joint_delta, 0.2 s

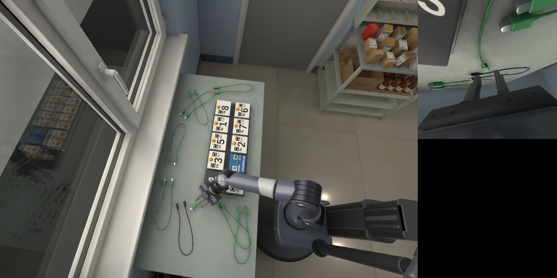R joints 9 31 83 50 49 96, 621 36 830, 49 50 -72, -72 70 -1, 32. Torso joints 277. Base. Camera 552 127 1935, 6 -37 -93, -99 -16 -1

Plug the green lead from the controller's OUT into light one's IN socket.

R499502498500499500500 B500500500
